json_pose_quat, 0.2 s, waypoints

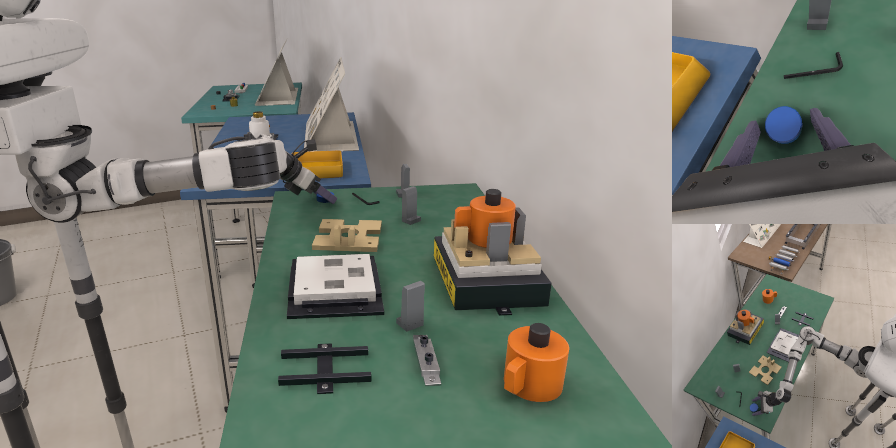R 665 473 17, 58 44 -68, 61 -79 0, 71. Base. Camera 865 -930 559, -11 91 -41, 99 10 -4
{"arm": {"position": [0.665, 0.473, 0.017], "rotation": [0.127, -0.869, -0.296, -0.377], "gripper": 0.071}, "base": [0.000, 0.000, 0.000]}

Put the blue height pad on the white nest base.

{"arm": {"position": [0.665, 0.472, 0.017], "gripper": 0.031}}
